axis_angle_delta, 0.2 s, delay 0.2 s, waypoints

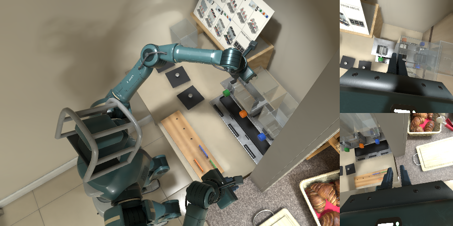R 420 -215 443, 56 14 -82, 25 -97 1, 20. L 633 174 433, 48 14 -87, 26 -96 -1, 3. Base. Camera 273 -358 1392, 2 43 -90, 96 -26 -11

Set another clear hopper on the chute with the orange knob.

right position: 0.0 0.0 -0.1
left position: 2.7 0.9 -1.2; rotation: -0.66 -0.72 -0.23 0.2; gripper: 0.3
base: 0.0 0.0 0.0
